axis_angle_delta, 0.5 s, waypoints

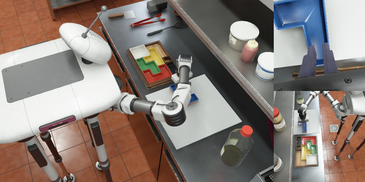R 656 10 89, -1 0 -100, -100 -9 1, 14. Base. Camera 41 -814 1352, 24 56 -79, 92 -40 -1

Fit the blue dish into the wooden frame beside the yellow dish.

position: 0.5 -3.3 -0.9; rotation: -0.02 0.00 -1.00 6.5
base: 0.0 0.0 0.0
